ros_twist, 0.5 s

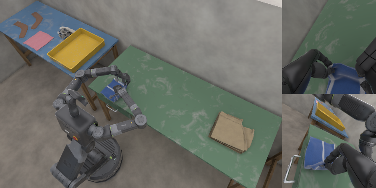R 482 -20 899, 6 16 -98, 42 89 17, 0, tips 13 37 124, 22 47 125, 5 50 127, -13 47 122, -28 49 110. L 624 -20 887, -9 2 -100, -70 71 8, 1, tips 19 -37 126, 23 -55 127, 9 -52 126, -13 -47 122, -28 -49 109. Base. Camera -178 -887 2458, 42 36 -83, 58 -81 -6

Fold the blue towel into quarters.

right_twist: {linear: {x: -0.006, y: 0.075, z: 0.043}, angular: {x: -0.20, y: 0.01, z: 0.00}}
right_gripper: {position: 0.000}
right_thumb: {thumb_x: 0.000, thumb_y: 0.000, thumb_z: 0.000}
right_index: {index_x: 0.000, index_y: 0.000, index_z: 0.000}
right_middle: {middle_x: 0.000, middle_y: 0.000, middle_z: 0.000}
right_ring: {ring_x: 0.000, ring_y: 0.000, ring_z: 0.000}
right_little: {little_x: 0.000, little_y: 0.000, little_z: 0.000}
left_twist: {linear: {x: 0.003, y: 0.067, z: 0.031}, angular: {x: -0.18, y: -0.01, z: 0.00}}
left_gripper: {position: 0.000}
left_thumb: {thumb_x: 0.000, thumb_y: 0.000, thumb_z: 0.000}
left_index: {index_x: 0.000, index_y: 0.000, index_z: 0.000}
left_middle: {middle_x: 0.000, middle_y: 0.000, middle_z: 0.000}
left_ring: {ring_x: 0.000, ring_y: 0.000, ring_z: 0.000}
left_little: {little_x: 0.000, little_y: 0.000, little_z: 0.000}
cmd_vel: {linear: {x: 0.000, y: 0.000}, angular: {z: 0.000}}
